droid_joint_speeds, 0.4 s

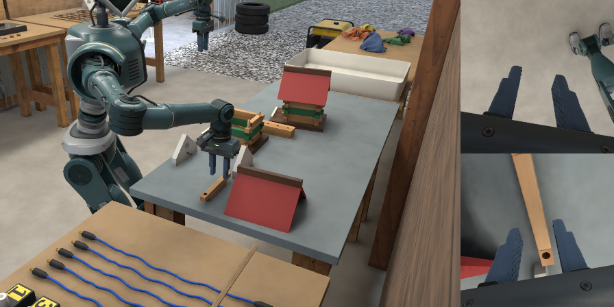R joints 84 68 -95 108 -96 80 -20, 420 -337 65, 0 0 -100, -87 50 0, 35. L joints 121 76 -97 110 -75 109 6, 368 376 282, -1 0 -100, -50 -87 0, 35. Torso joints 429. Base. Camera 364 -1481 736, 7 88 -47, 100 -6 4

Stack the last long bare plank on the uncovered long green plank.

[-0.05, -0.01, -0.02, -0.02, -0.03, -0.05, 0.00, 0.68, 0.00, 0.00, 0.00, 0.00, 0.00, 0.00, 0.00, 0.68, 0.000, 0.000, 0.000, 0.000]
